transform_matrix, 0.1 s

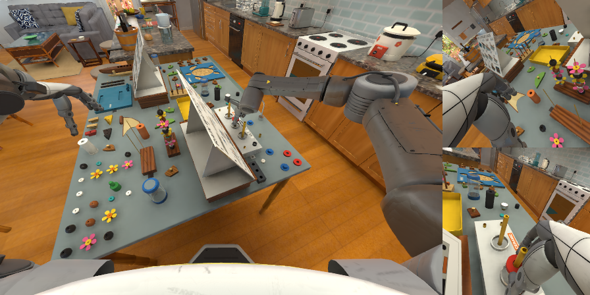R 749 -75 87, 10 29 -95, 94 -34 0, 19, tips 16 25 122, 17 74 123, 7 47 73, -11 44 65. L 514 437 282, 0 0 -100, -100 0 0, 104, tips 9 10 133, 25 -112 135, 7 -113 135, -11 -113 131. Base. Head 0 50. Camera 133 2 594, 64 0 -77, 0 -100 0
right matrix: 0.324 0.941 0.102 0.749 0.896 -0.339 0.286 -0.075 0.304 -0.001 -0.953 0.087; gripper: 0.019; thumb: 0.016 0.025 0.122; index: 0.017 0.074 0.123; middle: 0.007 0.047 0.073; ring: -0.011 0.044 0.065
left matrix: 0.000 -1.000 -0.003 0.514 -1.000 0.000 -0.002 0.437 0.002 0.003 -1.000 0.282; gripper: 0.104; thumb: 0.009 0.010 0.133; index: 0.025 -0.112 0.135; middle: 0.007 -0.113 0.135; ring: -0.011 -0.113 0.131
base: 0.000 0.000 0.000
head: -0.001 0.874

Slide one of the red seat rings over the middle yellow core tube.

right matrix: 0.325 0.940 0.105 0.749 0.895 -0.341 0.286 -0.075 0.305 0.001 -0.952 0.066; gripper: 0.004; thumb: 0.015 0.029 0.122; index: 0.018 0.071 0.123; ring: -0.011 0.045 0.065
left matrix: 0.000 -1.000 -0.002 0.514 -1.000 0.000 -0.001 0.438 0.001 0.002 -1.000 0.282
